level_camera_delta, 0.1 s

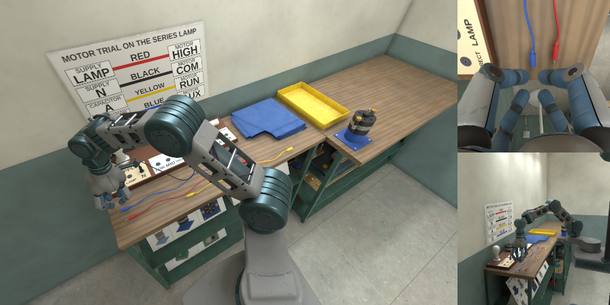R -386 660 381, -11 99 -6, -22 -9 -97, 25, tips 0 -22 157, 22 0 157, 0 22 157, -22 0 157. Base. Camera 749, 0 74 67, 100 0 0

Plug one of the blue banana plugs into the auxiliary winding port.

R504520504499500499500t500500500i500500501m500500500r499500500 B500500500
